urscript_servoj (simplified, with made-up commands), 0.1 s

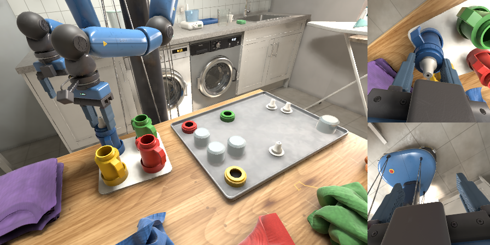R joints 9 -21 133 0 -112 -9, 286 -250 147, 0 0 -100, 0 -100 0, 94. L joints -35 22 81 0 -102 -165, 477 -65 123, 2 -1 -100, 34 94 0, 47. Torso joints 772. Base. Camera 928 167 423, -81 1 -58, 7 100 -7
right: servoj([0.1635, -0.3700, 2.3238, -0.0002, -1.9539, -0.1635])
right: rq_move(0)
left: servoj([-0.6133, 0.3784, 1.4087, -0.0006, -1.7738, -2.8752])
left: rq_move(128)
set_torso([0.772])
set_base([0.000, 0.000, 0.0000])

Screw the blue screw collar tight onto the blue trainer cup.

right: servoj([0.1629, -0.3597, 2.3184, -0.0003, -1.9620, -0.1629])
left: servoj([-0.6086, 0.3801, 1.3766, 0.0041, -1.7634, -2.8909])
left: rq_move(154)
set_torso([0.771])
set_base([0.000, 0.000, -0.0001])
